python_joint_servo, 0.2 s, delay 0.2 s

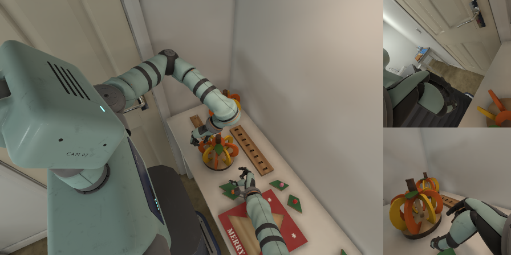R joints 47 31 -87 83 131 -1 -12, 377 53 91, -33 72 -61, 90 43 1, 39, tips 12 4 104, 12 75 105, 6 37 63. L joints 66 52 -79 112 146 -120 -82, 287 190 224, 1 0 -100, 96 -28 1, 15, tips 12 -25 103, 20 -52 105, 5 -53 106. Torso joints 416. Base. Camera 132 -233 936, 17 57 -80, 91 -41 -10
right.servo_j([0.812, 0.544, -1.515, 1.442, 2.281, -0.023, -0.212])
right.gripper.move(0.039)
right.move_thumb(0.012, 0.004, 0.104)
right.move_index(0.012, 0.075, 0.105)
right.move_middle(0.006, 0.037, 0.063)
left.servo_j([1.144, 0.912, -1.383, 1.959, 2.553, -2.102, -1.432])
left.gripper.move(0.015)
left.move_thumb(0.012, -0.025, 0.103)
left.move_index(0.020, -0.052, 0.105)
left.move_middle(0.005, -0.053, 0.106)
torso.move(0.416)
base.move(0.000, 0.000, 0.000)

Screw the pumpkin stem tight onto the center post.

right.servo_j([0.811, 0.586, -1.507, 1.484, 2.283, -0.040, -0.204])
right.gripper.move(0.040)
left.servo_j([1.108, 0.997, -1.347, 2.067, 2.534, -1.961, -1.315])
left.gripper.move(0.051)
left.move_thumb(0.012, -0.005, 0.104)
left.move_index(0.021, -0.073, 0.106)
left.move_middle(0.005, -0.073, 0.106)
